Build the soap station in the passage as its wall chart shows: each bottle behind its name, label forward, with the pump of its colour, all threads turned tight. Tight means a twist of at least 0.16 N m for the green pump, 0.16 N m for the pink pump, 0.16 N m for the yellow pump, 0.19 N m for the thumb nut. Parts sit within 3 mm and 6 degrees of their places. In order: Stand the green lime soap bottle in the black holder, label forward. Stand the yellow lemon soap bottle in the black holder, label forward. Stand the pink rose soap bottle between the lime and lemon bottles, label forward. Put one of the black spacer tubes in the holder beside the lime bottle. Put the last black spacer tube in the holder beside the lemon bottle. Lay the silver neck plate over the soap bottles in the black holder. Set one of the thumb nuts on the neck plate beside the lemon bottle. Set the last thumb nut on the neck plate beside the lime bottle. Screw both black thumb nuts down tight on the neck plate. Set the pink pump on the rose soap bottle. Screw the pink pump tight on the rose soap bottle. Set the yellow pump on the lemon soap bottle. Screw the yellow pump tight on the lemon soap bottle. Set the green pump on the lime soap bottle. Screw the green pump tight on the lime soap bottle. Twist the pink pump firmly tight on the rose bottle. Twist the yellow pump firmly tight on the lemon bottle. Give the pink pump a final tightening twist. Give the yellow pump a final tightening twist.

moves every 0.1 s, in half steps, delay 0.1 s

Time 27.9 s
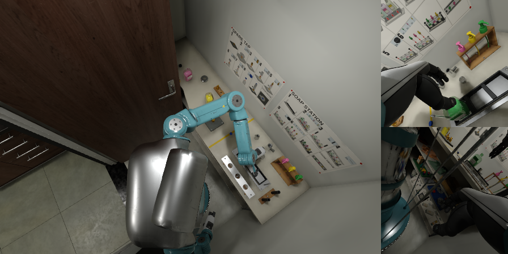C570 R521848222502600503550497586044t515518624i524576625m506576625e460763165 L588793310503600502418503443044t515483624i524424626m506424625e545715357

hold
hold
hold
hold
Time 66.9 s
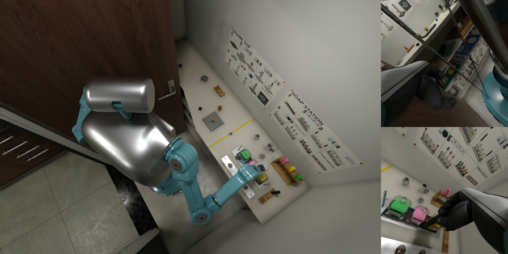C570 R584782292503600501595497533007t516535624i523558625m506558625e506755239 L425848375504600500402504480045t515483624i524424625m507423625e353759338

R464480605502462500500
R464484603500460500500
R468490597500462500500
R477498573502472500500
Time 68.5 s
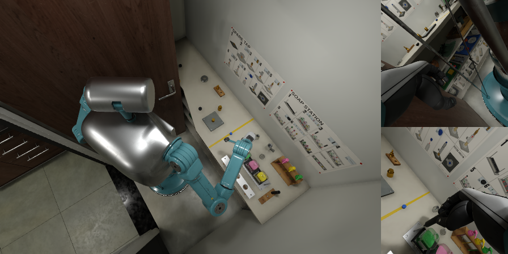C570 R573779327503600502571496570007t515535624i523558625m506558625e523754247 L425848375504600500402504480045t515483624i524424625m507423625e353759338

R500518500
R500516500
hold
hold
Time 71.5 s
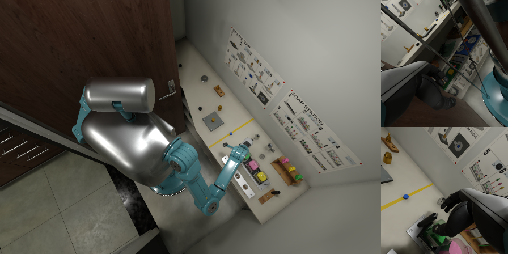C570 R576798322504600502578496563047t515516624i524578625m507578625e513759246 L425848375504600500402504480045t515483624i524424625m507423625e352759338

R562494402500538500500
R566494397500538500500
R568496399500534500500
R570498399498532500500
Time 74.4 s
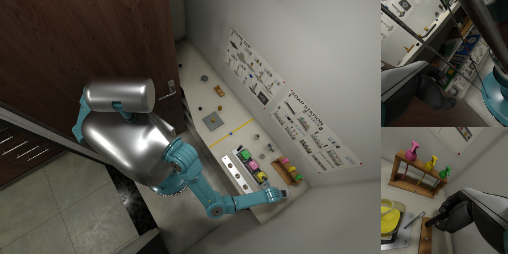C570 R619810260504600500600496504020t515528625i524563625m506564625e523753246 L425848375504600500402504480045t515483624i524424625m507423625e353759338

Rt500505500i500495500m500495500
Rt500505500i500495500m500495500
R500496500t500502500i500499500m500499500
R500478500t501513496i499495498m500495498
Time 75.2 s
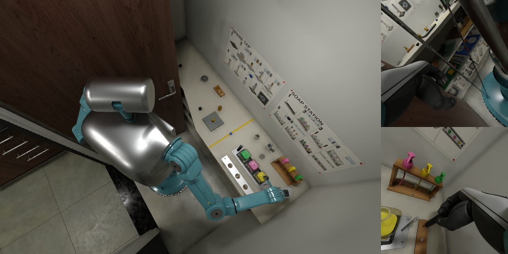C570 R619799260504600500600496504007t516536624i524558625m505558625e522751242 L425848375504600500402504480045t515483624i524424625m507423625e353759338

R487412527500484502500t502522491
R472414541500472502500
R458426550500462500500t502521492m500489495
R457454540500466500500
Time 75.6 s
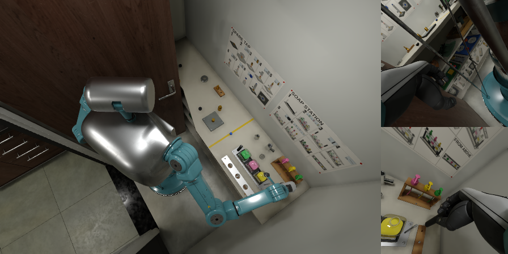C570 R613781268504600501597496523006t516536624i525557625m505558625e521745237 L425848375504600500402504480045t515483624i524424625m507423625e353759338

R465480523500476500500t501520492i497489496
R480494509500486502500
R490498504t501518493i497490496m500490496
R496500502500498500500
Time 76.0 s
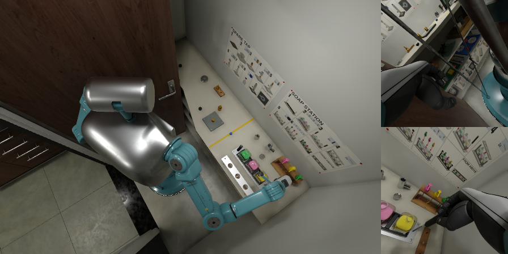C570 R609778271503600501594497535007t515536624i525557625m506558625e519744235 L425848375504600500402504480045t515483624i524424625m507423625e353759338

Rt501517494m500491496
hold
Ri497491497
Rt501517494
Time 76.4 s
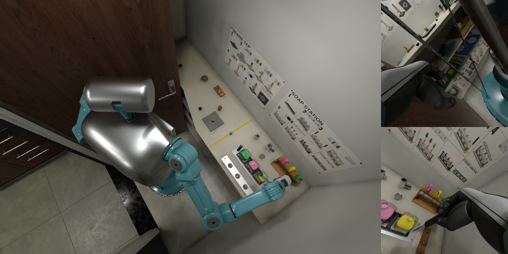C570 R608778271504600501594496535007t515535624i524557625m506558625e519744235 L425848375504600500402504480045t515483624i524424625m507423625e353759338

hold
hold
R500506502500500498500
R500512504500500496500
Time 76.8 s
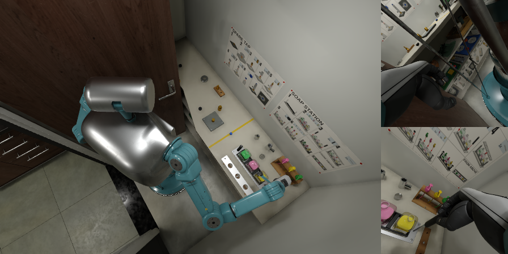C570 R608779271504600501594496535008t515535624i524558626m506558625e519744235 L425848375504600500402504480045t515483624i524424625m507423625e352759338

R500516504
R500518502
R500518500
R500516500
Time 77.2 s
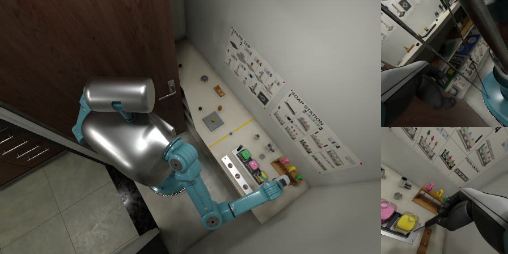C570 R608782272505600501593495535008t515535624i524558626m506558625e518746235 L425848375504600500402504480045t515483624i524424625m507423625e353759338

R500510500
hold
hold
R500524500
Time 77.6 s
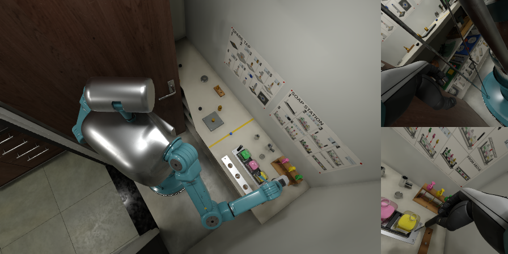C570 R608784272505600501593495535008t515535624i524558626m506558625e517746236 L425848375504600500402504480045t515483624i524424625m507423625e353759338

R500552500
R500576500t501516495
R500588500
R500582500
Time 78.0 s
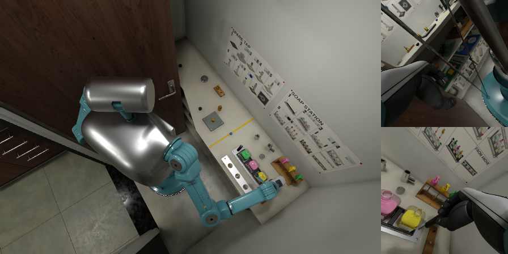C570 R608798272505600501594495535008t515534624i523557625m506557625e516751239 L425848375504600500402504480045t515483624i524424625m507423625e353759338

R500568500
R500548500i499492497m500492496
R500530502t501516494
R500514502m500493496
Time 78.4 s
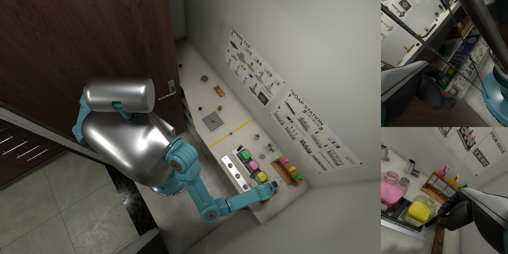C570 R608809272505600501593495535008t515534624i524557625m506557625e515753241 L425848375504600500402504480045t515483624i524424625m507423625e352759338

Rt501516495m500493497
hold
Rt501518494i498492497m499492497
Rm499492496 E498499
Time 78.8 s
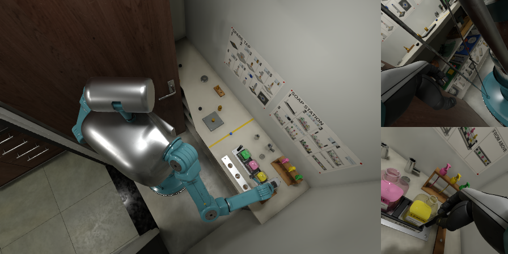C570 R608810272505600501593495535008t515534624i524556625m507558625e515754242 L425848375504600500402504480045t515483624i524424625m507423625e353759338

E484498
Rm500492496 E457495
Rt502519493 E423491
E393487
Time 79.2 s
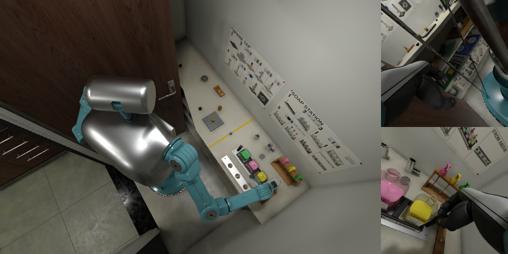C570 R608810272505600501593495535008t514534624i524556625m506557625e515754242 L425848375504600500402504480045t515483624i524424625m507423625e353759338

E371485
E362484
E366485
E384486
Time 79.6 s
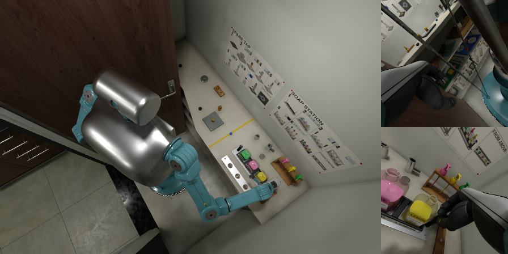C570 R608810272505600501593495535007t514534624i524556625m506557625e515754242 L425848375504600500402504480045t515483624i524424625m507423625e353759338

E412490
E448494
hold
hold
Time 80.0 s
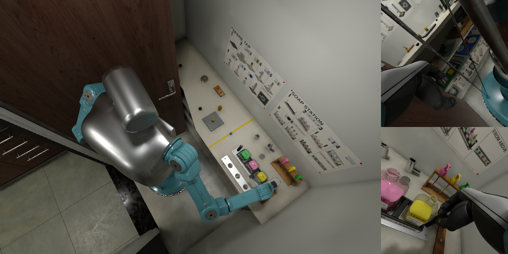C570 R608810272505600501593495535007t514534624i524556625m506557625e515754242 L425848375504600500402504480045t515483624i524424625m507423625e353759338

Rt503518494
hold
hold
hold
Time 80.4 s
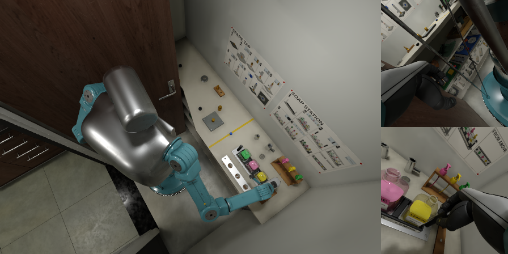C570 R608810272505600501593495535008t515534624i524556625m506557625e515754242 L425848375504600500402504480045t515483624i524424625m507423625e353759338

R500498500t502514496i498494498m500494497
Rt501505499i499498499m500498499
Rt500499500i500501500m500501500
R501498503t500499500m500501500
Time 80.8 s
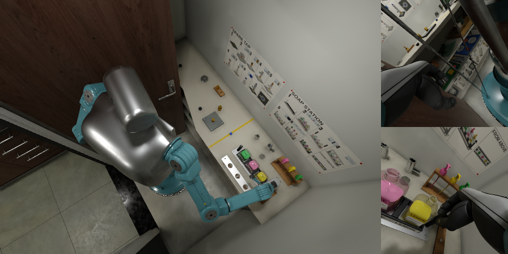C570 R608810272505600501593495535010t515533625i524557625m506558625e515754242 L425848375504600500402504480045t515483624i524424625m507423625e353759338

Rt500498500i500502500m500502500
R500496500t500498500i500502500m500502500
R500478500t500495500i500507500m500506500
R498458499t500490499i500512500m500511500
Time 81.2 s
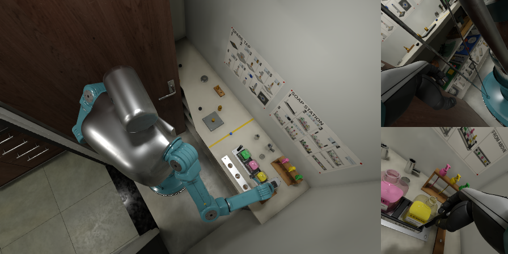C570 R608808272505600501593495535016t515530625i524560625m506562625e515753241 L425848375504600500402504480045t515483624i524424625m507423625e352759338

R496444498t500486500i500516500m500515500
R492442498500498500500t500484500i500517500m500517500
R471454496500494500500t500490500
R444474495500490500500m500506500
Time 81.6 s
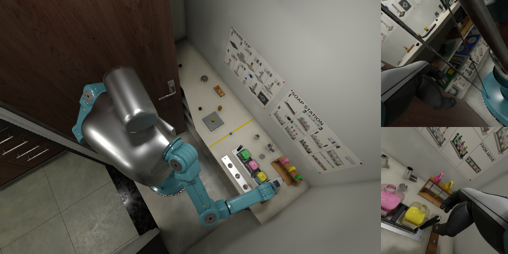C570 R607797272506600501593494536048t515515625i524578625m507578625e515751238 L425848375504600500402504480045t515483624i524424625m507423625e353759338

R418502501501486503500
R399524512501484503500
R396542526501484503500
R402554539499486502500
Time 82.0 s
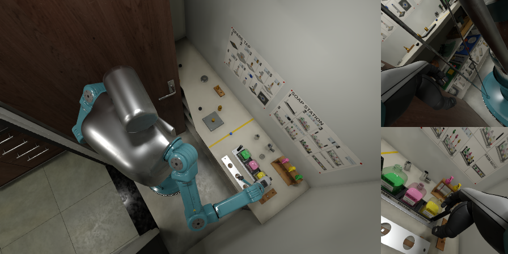C570 R585800274504600502588495547054t515512624i524581625m507582625e497751233 L425848375504600500402504480045t515483624i524424625m507423625e353759338

R414564547499488502500
R426566549501492503500
R451556537501494503500
R474542523
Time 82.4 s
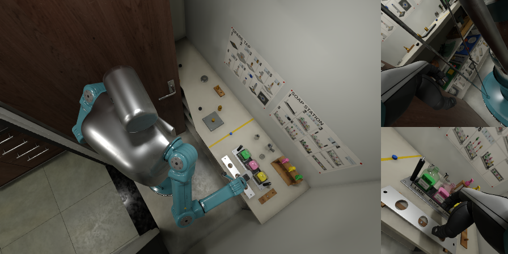C570 R571812283503600502585496552054t515512624i524581625m507582625e486755236 L425848375504600500402504480045t515483624i524424625m507423625e353759338

R488528510
R495514504
hold
R500500500
